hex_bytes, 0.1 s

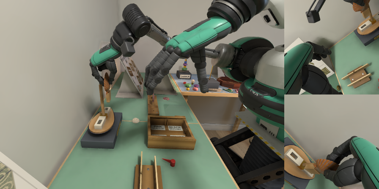R -122 155 452, -2 92 38, -100 0 -4, 4, tips 15 35 125, 24 54 126, 6 54 126, -10 41 58, -21 41 52. L 80 103 275, 0 100 0, 100 0 -3, 96, tips 15 12 123, 21 -106 124, 4 -106 125, -13 -107 122, -28 -104 102. Camera 406, 1 41 91, 100 -3 0

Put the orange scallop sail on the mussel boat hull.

88E85089F7FC7FB7E7FFD800800800800800800800800800800800800800800800800800800800800800000800800800800800800800800800800800800800800800
